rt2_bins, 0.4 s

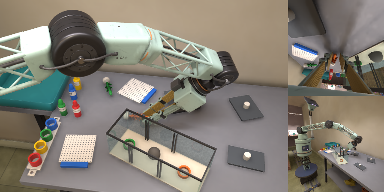R 761 467 831, -67 -5 -74, 7 -100 0, 32. Base. Camera 830 -215 1653, -9 69 -72, 99 13 0

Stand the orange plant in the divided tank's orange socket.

0 128 128 128 128 128 128 246 128 128 128
